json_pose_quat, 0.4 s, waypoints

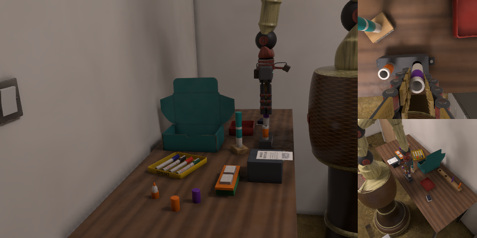R 358 -64 155, 1 0 -100, -6 -100 0, 22. Base. Camera 354 1453 531, 23 -94 -26, -97 -22 -7
{"arm": {"position": [0.358, -0.064, 0.155], "rotation": [0.001, -1.000, 0.030, -0.003], "gripper": 0.022}, "base": [0.000, 0.000, 0.000]}

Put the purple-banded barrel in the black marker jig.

{"arm": {"position": [0.358, -0.063, 0.119], "rotation": [0.002, -1.000, 0.030, -0.003], "gripper": 0.018}}
